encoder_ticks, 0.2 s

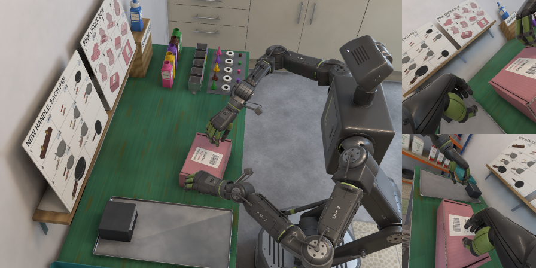R joints 75 41 -80 110 61 -50 27, 491 -31 935, 10 15 -98, 66 73 17, 21, tips 14 32 123, 23 67 127, 2 68 127, -13 68 123, -28 77 109. L joints 51 63 -60 112 38 -31 38, 556 214 939, 42 -20 -88, -80 38 -47, 26, tips 16 -26 124, 21 -67 125, 4 -67 125, -12 -68 122, -27 -70 109. Torso joints 401. Base. Camera 452 1118 2160, 7 -69 -72, -99 -12 2
2896,2513,1136,3305,2738,1484,2359,21,14,32,123,23,67,127,2,68,127,-13,68,123,-28,77,109,2628,2766,1363,3320,2484,1691,2480,26,16,-26,124,21,-67,125,4,-67,125,-12,-68,122,-27,-70,109,401,0,0,2048

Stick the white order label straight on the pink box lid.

2874,2619,1177,3360,2720,1496,2421,50,13,13,124,22,79,126,3,78,126,-13,80,121,-27,82,109,2627,2766,1363,3318,2484,1692,2479,27,15,-25,124,21,-67,125,4,-68,126,-13,-68,122,-27,-69,109,401,0,0,2048
